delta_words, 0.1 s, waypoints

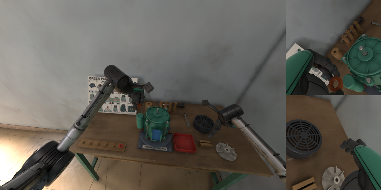R 402 500 352, -7 100 -4, 84 8 54, 96, tips 15 -37 106, 21 129 107, 3 130 108, -13 131 105, -30 124 84. L -26 339 385, 0 100 0, -41 0 -91, 23, tips 16 -26 124, 24 -64 126, 7 -64 125, -10 -43 56, -22 -42 51. Base. Camera 648, 0 59 81, 100 0 0

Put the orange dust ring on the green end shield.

R right 1 up 1 tipaway 0t500500499i500500500m500500500r500500500l500501499 L right 54 up 3 away 18 tipaway 1 ccw 2 tipright 1 close 14t501487497i499508498m500505498r500501501l501501501 B500500500
